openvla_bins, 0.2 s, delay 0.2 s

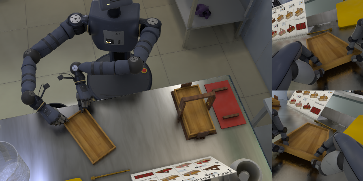R -370 154 1636, 53 42 74, 58 46 -67, 0, tips 16 39 123, 16 57 126, 6 44 65, -10 41 58, -21 40 52. L -294 102 1667, -13 87 48, -58 -46 67, 0, tips 17 -39 124, 17 -58 126, 6 -44 65, -10 -40 58, -21 -40 52. Base. Camera 2396, 1 -49 -87

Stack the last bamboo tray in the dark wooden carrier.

127 119 115 123 134 134 0 129 133 126 129 122 124 128 129 127 127 128 128 128 128 128 129 121 114 125 135 136 0 129 123 125 129 133 124 128 127 127 127 127 128 128 127 127 128 128 128
